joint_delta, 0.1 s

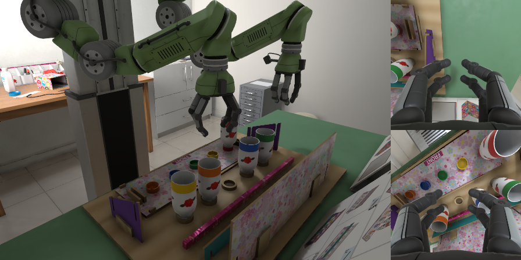R joints -30 -8 49 72 121 148 88, 438 8 990, 0 2 -100, 47 88 2, 49, tips 19 -33 146, 18 32 146, -18 33 146, -18 -33 146. L joints 20 0 35 84 105 165 -5, 466 339 999, 0 0 -100, 0 100 0, 19, tips 18 18 146, 18 -17 146, -18 -18 146, -18 17 146. Torso joints 839. Base. Camera 841 -478 1257, -64 66 -40, 72 70 -1

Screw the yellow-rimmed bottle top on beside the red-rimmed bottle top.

R584466557459524464213501t500501500m500500500r500500500 L500500500500500500500501t500500499i500500500m500500500r500500500 B500500500
